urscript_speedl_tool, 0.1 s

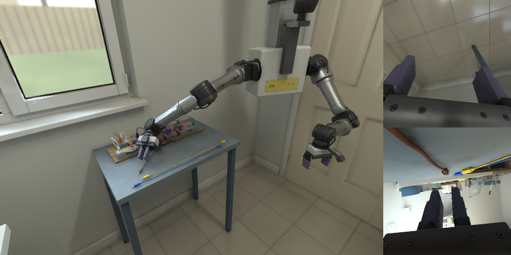R -261 515 776, -21 53 -82, 97 0 -25, 17. L 588 606 784, 0 100 0, -99 0 -15, 94. Base. Camera 1371, -2 43 90, 100 5 0

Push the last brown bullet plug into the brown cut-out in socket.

speedl(in_tool([0.016, 0.002, 0.101, 0.00, 0.00, 0.00]), a=5) # right
rq_move(218) # right
speedl(in_tool([0.000, 0.000, 0.000, 0.00, 0.00, 0.00]), a=5) # left
rq_move(0) # left
set_base([0.000, 0.000, 0.00])
